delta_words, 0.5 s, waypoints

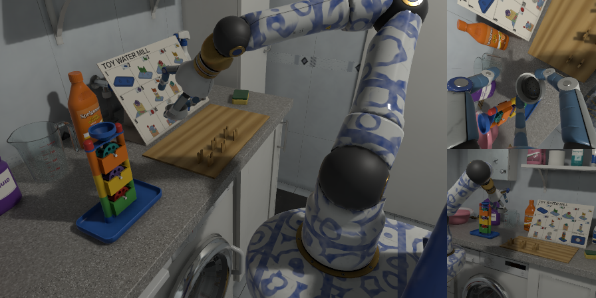R -129 320 724, -57 71 41, 57 70 -42, 66, tips 0 -50 147, 33 15 149, -33 16 149. Base. Camera 559, -1 54 84, 100 2 0

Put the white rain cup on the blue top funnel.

R left 96 up 65 near 156 ccw 18 close 15i486498497m514498497 B500500500
